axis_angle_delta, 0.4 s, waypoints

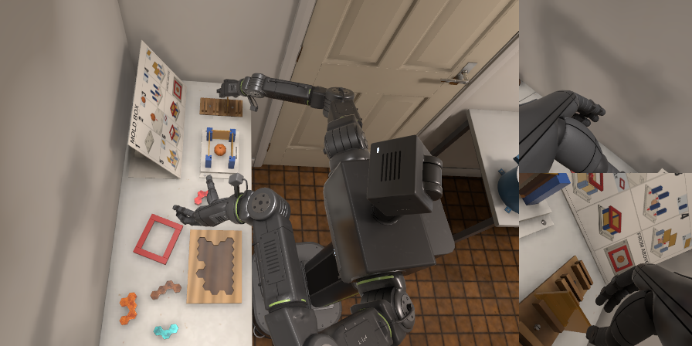R 307 -677 99, -5 -46 -89, 99 -11 0, 25, tips 13 20 104, 20 57 106, 5 57 105, -8 34 56, -18 32 50. L 477 -92 569, 36 -78 -52, -77 -56 31, 81, tips 13 10 103, 18 -89 104, 3 -90 105, -11 -90 102, -24 -88 86. Base. Camera 487 236 1432, -17 -39 -91, -98 14 13

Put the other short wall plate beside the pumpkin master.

right position: 0.1 -0.2 -3.4; rotation: -0.04 0.95 0.32 0.1; gripper: 1.1; thumb: 0.0 0.5 0.0; index: 0.0 -1.0 0.0; middle: 0.0 -0.8 0.0; ring: 0.0 0.0 0.0; little: 0.1 0.0 -0.1
left position: 0.0 0.0 0.0; rotation: -0.71 -0.70 -0.01 0.1
base: 0.0 0.0 0.0
